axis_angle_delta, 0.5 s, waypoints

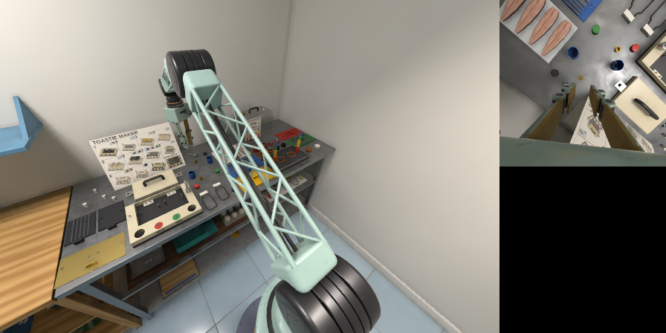R 1036 -41 163, -7 -2 -100, -55 83 2, 37. Base. Camera 49 161 743, 63 -44 -64, -57 -82 0

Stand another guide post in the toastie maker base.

position: 7.5 -3.3 -6.7; rotation: -0.30 -0.21 -0.93 3.7
base: 0.0 0.0 0.0
